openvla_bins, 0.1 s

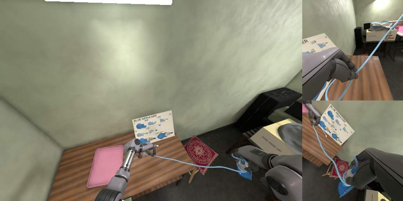R 439 305 484, 22 79 58, -24 -53 81, 26, tips 16 25 125, 22 65 125, 5 68 126, -12 43 56, -28 40 51. L 21 430 804, 45 82 36, -68 57 -46, 0, tips 15 -37 126, 21 -54 126, 5 -50 126, -12 -43 56, -28 -40 51. Base. Head 6 40. Camera 1028, 0 -77 -64

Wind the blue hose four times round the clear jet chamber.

124 146 126 112 124 137 29 128 128 128 128 128 128 128 128 128 128 128 128 128 128 128 125 133 129 128 128 129 0 128 128 128 128 128 128 128 128 128 128 128 128 128 128 128 128 128 128 128 128
